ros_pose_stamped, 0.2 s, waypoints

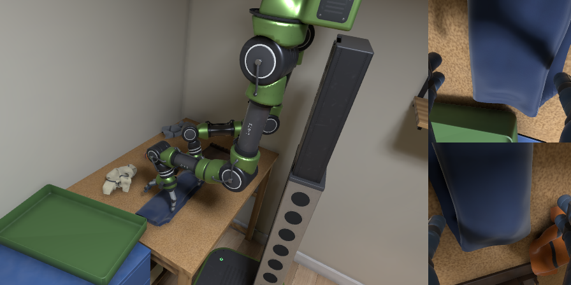R 388 -48 68, 26 -4 -96, 96 -13 26, 124, tips 0 -71 145, 12 70 147, -12 70 147. L 416 156 68, 26 -4 -97, -96 13 -26, 124, tips 0 71 146, 12 -70 147, -12 -70 146. Base. Camera -36 956 939, 25 -81 -52, -92 -37 13
right_pose: {position: {x: 0.3878, y: -0.0480, z: 0.0677}, orientation: {x: 0.747, y: 0.651, z: 0.087, w: 0.101}}
right_gripper: {position: 0.1238}
right_thumb: {thumb_x: 0.0000, thumb_y: -0.0708, thumb_z: 0.1453}
right_index: {index_x: 0.0115, index_y: 0.0699, index_z: 0.1469}
right_middle: {middle_x: -0.0115, middle_y: 0.0703, middle_z: 0.1466}
left_pose: {position: {x: 0.4165, y: 0.1557, z: 0.0678}, orientation: {x: -0.651, y: 0.747, z: -0.101, w: 0.085}}
left_gripper: {position: 0.1236}
left_thumb: {thumb_x: 0.0000, thumb_y: 0.0708, thumb_z: 0.1455}
left_index: {index_x: 0.0115, index_y: -0.0698, index_z: 0.1465}
left_middle: {middle_x: -0.0115, middle_y: -0.0700, middle_z: 0.1464}
base: {forward: 0.0000, left: 0.0000, turn_left: 0.000}

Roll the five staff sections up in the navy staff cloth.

right_pose: {position: {x: 0.3874, y: -0.0484, z: 0.0642}, orientation: {x: 0.747, y: 0.651, z: 0.087, w: 0.101}}
right_gripper: {position: 0.1239}
right_thumb: {thumb_x: 0.0000, thumb_y: -0.0709, thumb_z: 0.1451}
right_index: {index_x: 0.0115, index_y: 0.0700, index_z: 0.1468}
left_pose: {position: {x: 0.4133, y: 0.1564, z: 0.0642}, orientation: {x: -0.651, y: 0.747, z: -0.101, w: 0.085}}
left_gripper: {position: 0.1237}
left_thumb: {thumb_x: 0.0000, thumb_y: 0.0708, thumb_z: 0.1457}
left_index: {index_x: 0.0115, index_y: -0.0699, index_z: 0.1464}
left_middle: {middle_x: -0.0115, middle_y: -0.0701, middle_z: 0.1463}
base: {forward: -0.0001, left: 0.0000, turn_left: 0.000}
